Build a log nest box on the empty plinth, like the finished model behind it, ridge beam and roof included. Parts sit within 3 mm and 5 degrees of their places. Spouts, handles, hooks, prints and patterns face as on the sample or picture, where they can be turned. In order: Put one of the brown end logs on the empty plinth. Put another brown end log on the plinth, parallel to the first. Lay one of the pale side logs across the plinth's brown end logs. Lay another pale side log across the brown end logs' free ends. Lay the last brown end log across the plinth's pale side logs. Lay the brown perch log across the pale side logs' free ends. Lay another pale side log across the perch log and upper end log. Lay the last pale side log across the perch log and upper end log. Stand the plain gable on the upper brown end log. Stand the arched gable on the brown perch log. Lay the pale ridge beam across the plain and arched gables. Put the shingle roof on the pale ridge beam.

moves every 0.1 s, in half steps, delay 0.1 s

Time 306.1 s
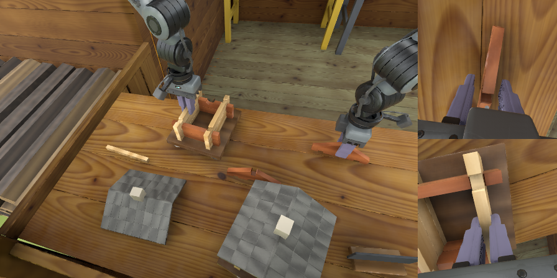C553 R472632377500600500408499540013e426528422 L585647343500600500539500592036e639534367

hold
hold
hold
hold
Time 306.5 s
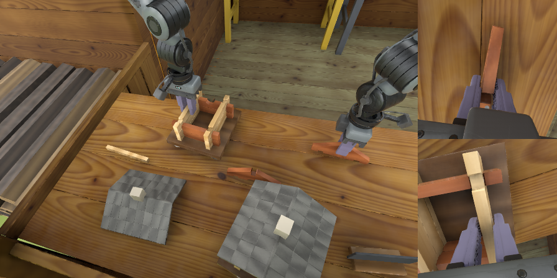C553 R472633378500600501408499540034e426528422 L585647343500600500539500592013e640534367

L498502501
hold
R497488499 L496492500
R497470499 L489476501
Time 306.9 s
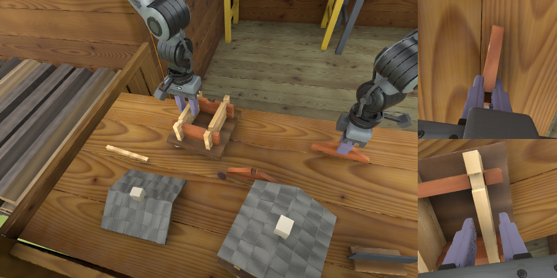C553 R472632378500600500408499540034e426528423 L585647343500600500539500592013e640534367

R491454496 L466460505
R482446492 L434448509
R458456482500514500500 L408446511
R429480466500536500500e491492512 L397450515e425478463
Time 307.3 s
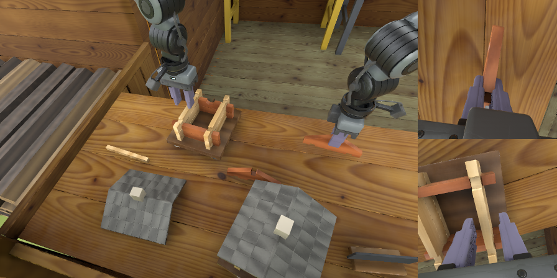C553 R467621375500600500410500544034e423522425 L572636345500600500539500592013e633530363

R415502462500552500500 L392454516e416474464
R421512464497564499500 L394454515
R427516467498570501500 L394454515500502500500
R430518468500570500500 L395456516
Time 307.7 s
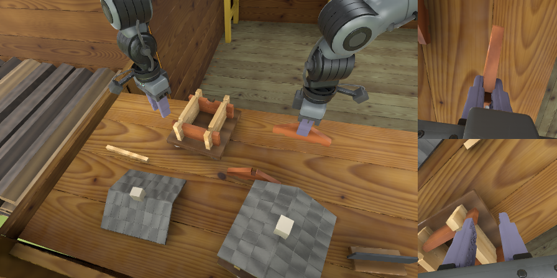C553 R450623367500600500440500580034e420525428 L548626349500600500540500592013e614525356

R430518468500570500500 L395454516
R430520468498570501500 L395456516e397458495
R435528469498570501500 L394456515e398454501
R438534470500570500500 L394454515e402464508
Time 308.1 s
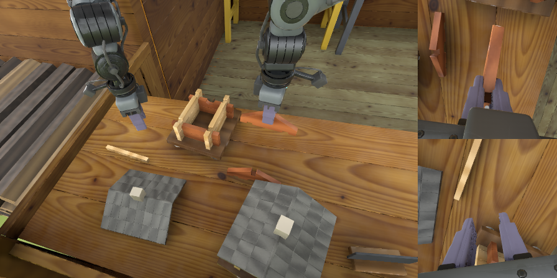C553 R434628360500600500490500600034e421531427 L524616352500600500540500592013e592518354

R438544470500566500500 L395454516e400456518
R438556470498560501500 L394454515e400460525
R448556476498544501500 L392464516e402480529
R464544483499522503500 L391480517e400496534
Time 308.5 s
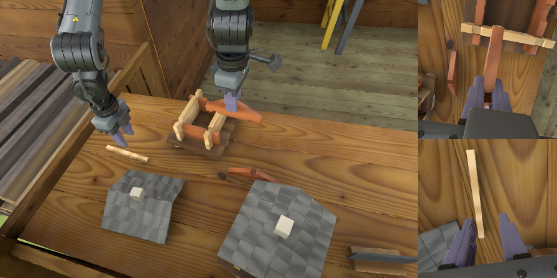C553 R421639354500600500535500594034e428541421 L500606356500600500540500592013e569511360

R481526490 L397504515
R492510498500500500500 L409534513
R497502499500500500500 L431546511
L458538507
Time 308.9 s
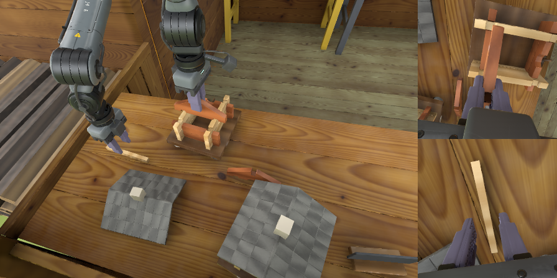C553 R418643353500600500537500593034e432544419 L480611359500600501540499592013e549517368

L482524501
hold
L500502500
hold
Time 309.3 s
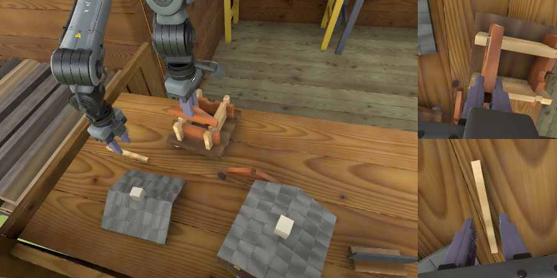C553 R418643353499600500537500593034e432544419 L477614359500600500540500592013e546519369

hold
L502516499
L501532497
L502534499500498500500
L500528500
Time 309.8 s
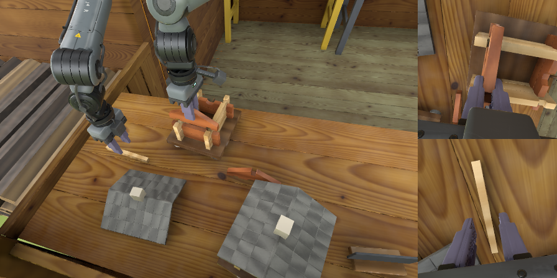C553 R418643353499600500537500593034e432544419 L478620359500600500540500592013e546523369

L500522500
L500516500
L500510500
hold
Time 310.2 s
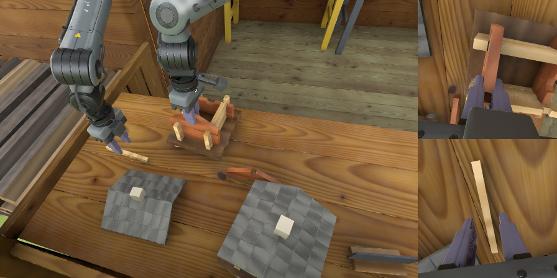C553 R418643353499600500537500593034e432544419 L478623359500600500539500592013e545525370

hold
L500502500500500500522
hold
hold
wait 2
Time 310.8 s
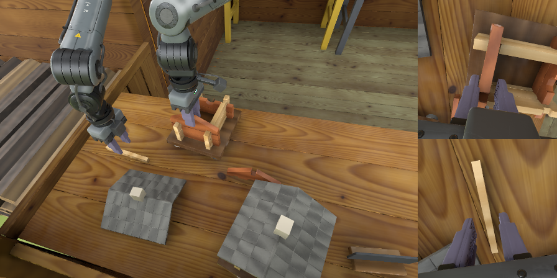C553 R418643353499600500537500593034e432544419 L478623359500600500539500592035e545525370

L500500500
L500490500
L502476499
L504460495
